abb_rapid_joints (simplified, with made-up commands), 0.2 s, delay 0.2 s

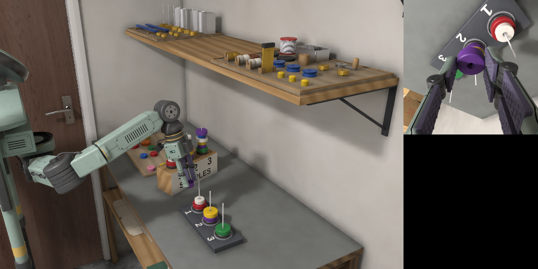R joints 86 106 -70 87 -87 101 -129, 663 -382 182, 18 -20 -96, 74 67 0, 34. Torso joints 575. Base. Camera 206 -1404 822, 41 82 -39, 89 -45 -2
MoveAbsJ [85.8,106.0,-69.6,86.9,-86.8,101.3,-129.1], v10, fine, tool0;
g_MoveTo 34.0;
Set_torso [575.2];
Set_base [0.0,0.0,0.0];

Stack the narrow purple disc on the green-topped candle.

MoveAbsJ [75.1,106.7,-75.3,58.1,-92.2,97.5,-148.2], v600, fine, tool0;
g_MoveTo 0.0;
